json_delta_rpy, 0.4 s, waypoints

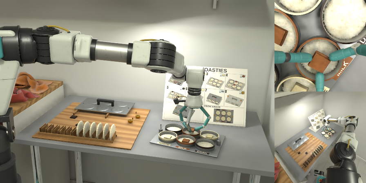R 143 -822 769, 0 0 -100, 78 -62 0, 33, tips 0 -22 167, 21 11 167, -20 11 167. Base. Camera -1042 -249 1421, 92 -24 -32, -25 -97 1

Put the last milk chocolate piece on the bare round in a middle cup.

{"arm": {"position": {"x": 0.4, "y": -0.1, "z": -5.2}, "rotation": {"roll": -0.1, "pitch": 0.0, "yaw": 0.0}, "grip": 0.20, "thumb": {"thumb_x": 0.0, "thumb_y": 0.0, "thumb_z": -1.0}, "index": {"index_x": 1.1, "index_y": 1.1, "index_z": 0.1}, "middle": {"middle_x": -1.0, "middle_y": 1.0, "middle_z": 0.1}}, "base": {"forward": -0.1, "left": 0.1, "turn_left": 0.0}}
